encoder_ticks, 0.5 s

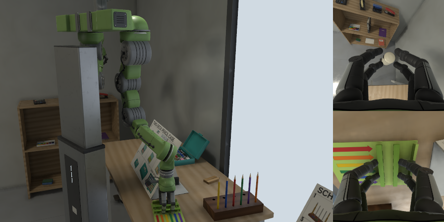R joints 99 -32 36 76 151 96 -5, 38 -448 779, 0 0 -100, 56 83 0, 42, tips 19 -29 146, 18 29 146, -18 29 146, -18 -29 146. L joints 54 -2 72 84 129 135 -120, 379 621 1322, 42 61 -67, 90 -35 25, 25, tips 18 21 147, 18 -20 147, -18 -20 147, -18 20 147. Torso joints 840. Base. Camera -743 -1280 1489, 66 71 -24, 73 -68 0
3180,1688,2459,2909,3765,3141,1994,42,19,-29,146,18,29,146,-18,29,146,-18,-29,146,2668,2026,2862,3006,3518,3579,681,25,18,21,147,18,-20,147,-18,-20,147,-18,20,147,840,0,0,2048

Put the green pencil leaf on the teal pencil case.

3164,1595,2533,3047,3789,3235,2018,27,19,-21,144,18,16,143,-18,17,143,-18,-16,143,2668,2026,2862,3006,3518,3579,681,25,18,21,147,18,-21,147,-18,-21,147,-18,21,147,840,0,0,2048
